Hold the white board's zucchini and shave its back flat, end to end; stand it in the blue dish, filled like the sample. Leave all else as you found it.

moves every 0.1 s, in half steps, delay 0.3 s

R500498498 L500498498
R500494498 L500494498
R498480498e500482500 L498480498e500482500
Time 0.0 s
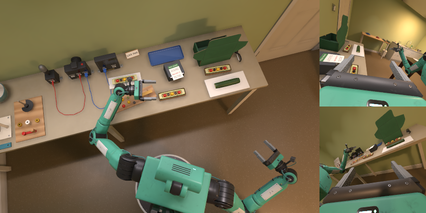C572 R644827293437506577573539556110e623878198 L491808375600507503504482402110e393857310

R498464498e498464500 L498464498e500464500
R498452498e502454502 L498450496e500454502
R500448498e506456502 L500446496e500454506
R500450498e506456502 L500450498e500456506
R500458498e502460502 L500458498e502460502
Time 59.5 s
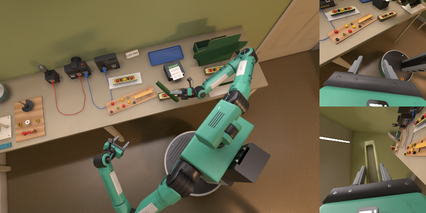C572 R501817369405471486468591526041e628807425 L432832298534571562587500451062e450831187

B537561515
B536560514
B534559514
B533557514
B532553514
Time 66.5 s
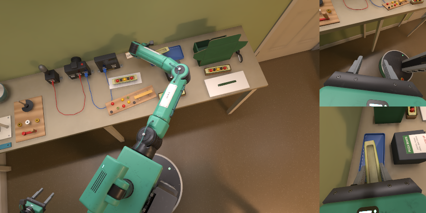C572 R494843460561575526538500408041e525778385 L335832228524571566594500466062e369831122

R510502501502506498500
R502498498
hold
hold
hold
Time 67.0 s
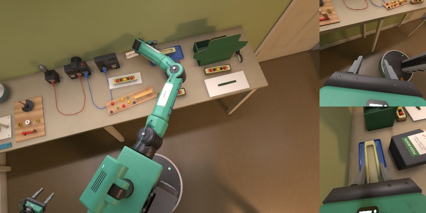C572 R500847464568571518525500403041e521780386 L335832228524571566594500466062e370831121

R504498500
R508504501
R516516505
R521526510
R521534510
R519540509
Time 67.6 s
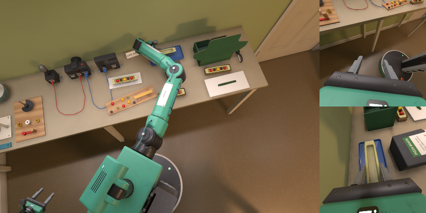C572 R502849465568571518525500403041e521781386 L335832228524571566594500466062e369831122

R512536503
R504530500
R500518498
R500506496
R502500496500502502500
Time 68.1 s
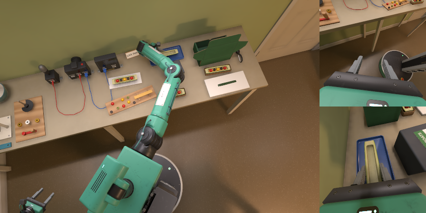C572 R506859467568571518526500403041e518784387 L335832229524571566594500466062e369831122

R502498498
hold
hold
R500496498500500500516
hold
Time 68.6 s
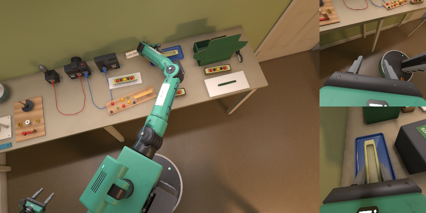C572 R506860467568571518525500403041e517784387 L335832228524571566594500466062e370831122

hold
hold
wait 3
R500492496
R498482496
R481460491502500500500
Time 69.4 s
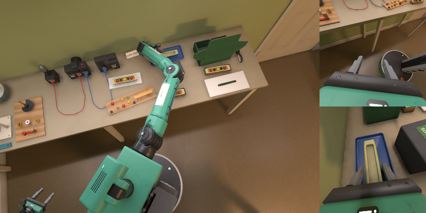C572 R505860467568571518525500403057e517784387 L335832228524571566594500466062e369831122

R461442487
R444442482e490490505
R440452483e481492508
R461470487
R485488493
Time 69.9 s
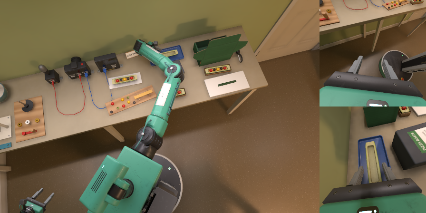C572 R498850465568571518525501403057e518782387 L335832228524571566594500466062e370831122

hold
hold
hold
hold
R499494492500496500500
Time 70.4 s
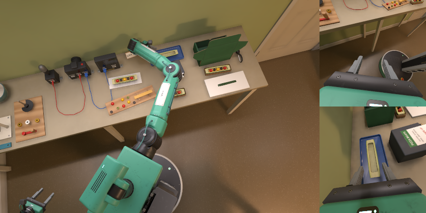C572 R492847464568571518525501403057e516781388 L335832228524571566594500466062e369831122

R497490482500492502500
R489480461500486502500
R481472439498476504500
R474464422496468506500
R469460410496464506500
R467460406496462506500
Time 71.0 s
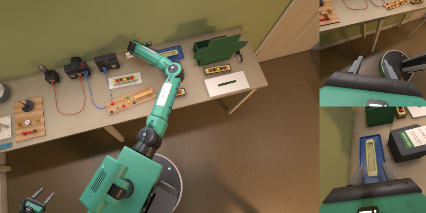C572 R490844458565572523533501406057e524779385 L335832229524571566594500466062e369831122

R467462404494460506500
R466462402494460504500
R467460404494462504500
R467460404494462504500
R466462402494462504500
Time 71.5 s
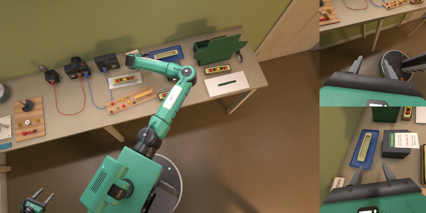C572 R481835434549576542564501423057e540772377 L335832228524571566594500466062e369831122

R467464404492462503500e525498482
R469466412492464503500
R475472430494472502500
R484480451496482502500
R492490475498490500500
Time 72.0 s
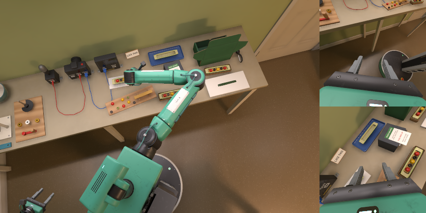C572 R471825408529580552587500451057e548770371 L335832228524571566594500466062e369832122

R497496490498496500500
hold
hold
hold
hold
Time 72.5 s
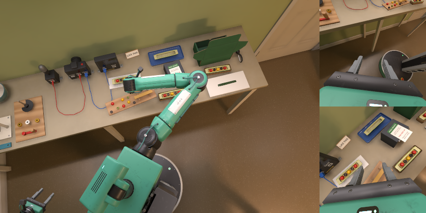C572 R468821399522582553593500462057e549770370 L335832228524571566594500466062e369832122

hold
R502500500
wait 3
B500498498
B499492490
B499484479
